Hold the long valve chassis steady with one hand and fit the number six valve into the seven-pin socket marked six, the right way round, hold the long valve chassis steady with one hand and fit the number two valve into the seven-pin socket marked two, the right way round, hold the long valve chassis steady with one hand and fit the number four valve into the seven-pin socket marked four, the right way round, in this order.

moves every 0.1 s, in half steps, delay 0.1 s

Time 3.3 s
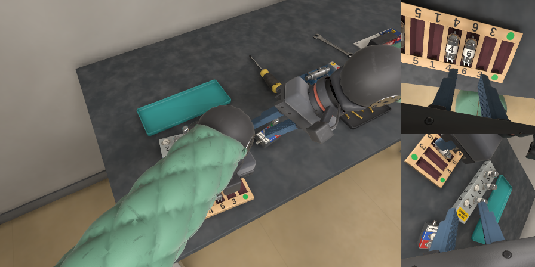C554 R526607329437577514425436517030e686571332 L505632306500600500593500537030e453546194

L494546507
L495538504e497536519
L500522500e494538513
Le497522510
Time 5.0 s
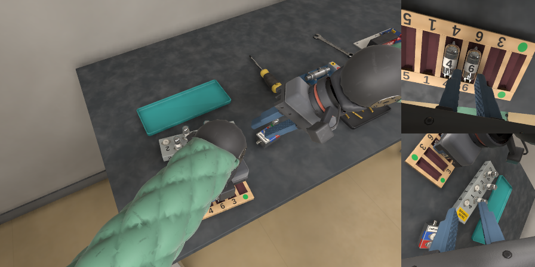C554 R526607329437577514425436517030e686570332 L504642307500600500593500537020e451554196

L504506499
L502510499
L502506499502502499500
L504502499
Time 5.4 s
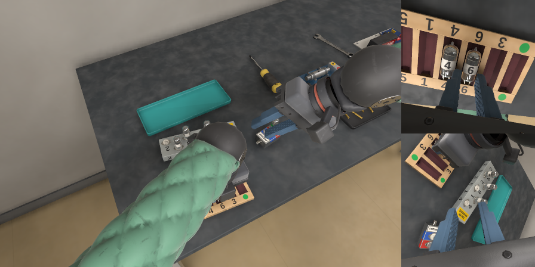C554 R526607329437577514425436517030e686570332 L504645307500600500593500537020e451554197

hold
L504498499500500500493
L502498499
hold
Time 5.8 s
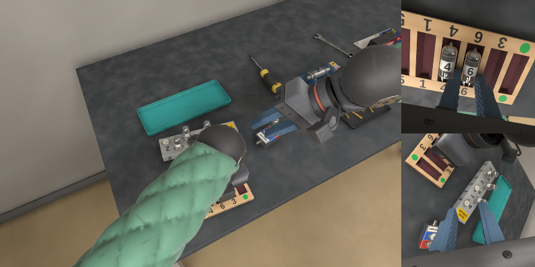C554 R526607329437577514425436517030e686570332 L504645307500600500593500536019e451555197

L502500499
hold
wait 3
L502492499
L502482499
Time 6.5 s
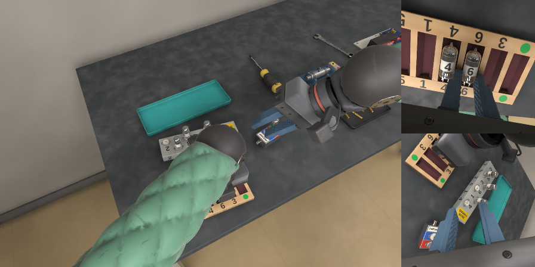C554 R526607329437577514425436517030e686570332 L504645307500600500593499536018e451555197

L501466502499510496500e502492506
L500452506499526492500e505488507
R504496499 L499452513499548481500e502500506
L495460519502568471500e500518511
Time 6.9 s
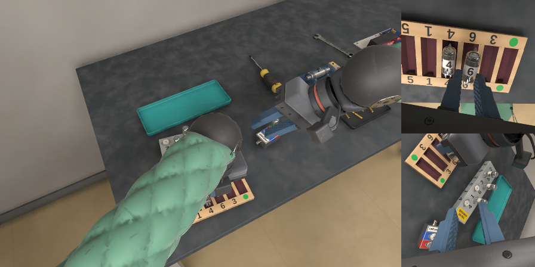C554 R526607329437577514425436517030e686571332 L504639308504600500596497527018e451553196

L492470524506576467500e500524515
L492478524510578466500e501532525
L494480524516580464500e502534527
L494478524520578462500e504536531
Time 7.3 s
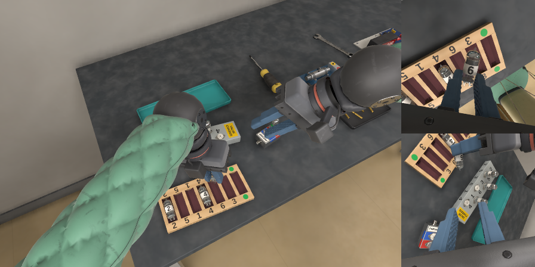C554 R526607329437577514425436517030e686571332 L502632314529595494589471465018e451557196

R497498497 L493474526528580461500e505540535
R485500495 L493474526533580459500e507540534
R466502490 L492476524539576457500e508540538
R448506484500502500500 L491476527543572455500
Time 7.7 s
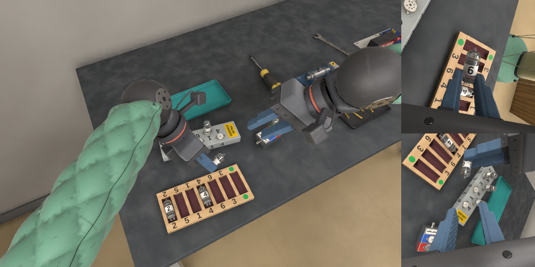C554 R523608328437577514425436517030e684571332 L499628320552584489541464416018e451564200

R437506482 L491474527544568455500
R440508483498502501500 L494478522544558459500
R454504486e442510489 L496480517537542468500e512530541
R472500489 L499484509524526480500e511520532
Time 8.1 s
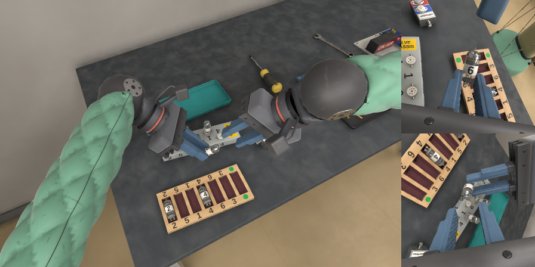C554 R509610325438577514425436519030e671572330 L497623326572568484487491401018e453574207

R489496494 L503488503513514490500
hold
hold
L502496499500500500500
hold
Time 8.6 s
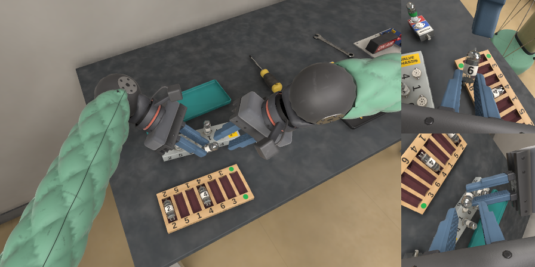C554 R506610324437577514426436519030e667572329 L497622327575564483478500402018e453575209

R500500500501500502500
R497508499503500512500
R492518501505500517500
R483528505505498519500
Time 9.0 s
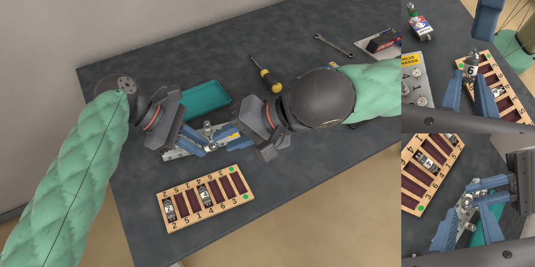C554 R505612325433573515429432518030e668574329 L497622327575564483478500403018e453575209

R474530504504498516500 L501496497
R477522502
R487510501501500504480
R496502500
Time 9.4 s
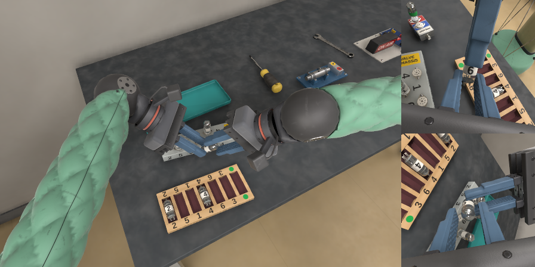C554 R501618326428567516435426516030e667582329 L497622327575564483478500402018e453576209

hold
R502496499
hold
R502498499
R502498499500500500492
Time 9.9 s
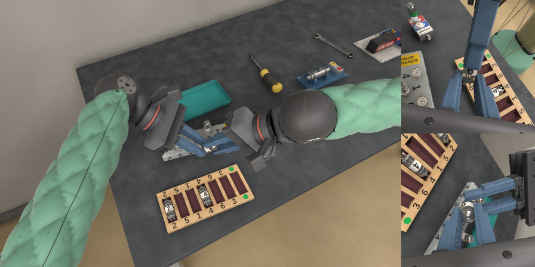C554 R500619326427566516436425516017e666583329 L497622327575564483478500402018e453575209

L504496499
hold
hold
L504496499500500500512
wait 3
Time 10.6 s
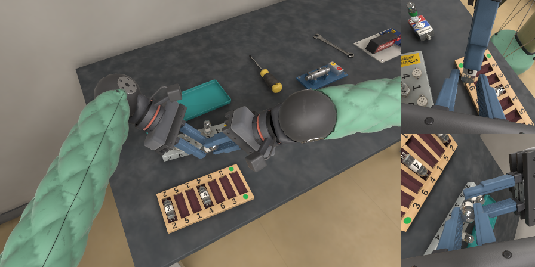C554 R500619326427566516436425516017e666583329 L497622327575564483478500402030e453576209

R503496497
L496492500
R504496499500502500500 L488486503501500502540
R501496504493506494500 L476482510500494511540
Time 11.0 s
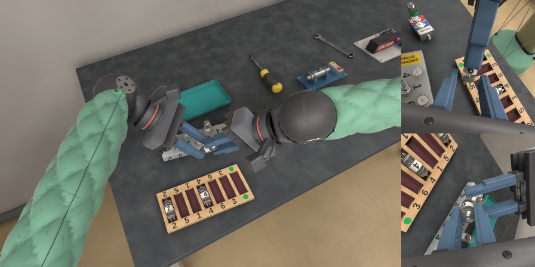C554 R500619326427566516436425516017e666583329 L496622327575564483478500402030e453575209

R499498509485512489500 L462480517498486522525
R494496517473524481500 L450484526495476536500e509468518
R492496524463536472500e427478479 L444494533496466549500e509460518
R492496529459546462500 L440498539498460555500e510460513
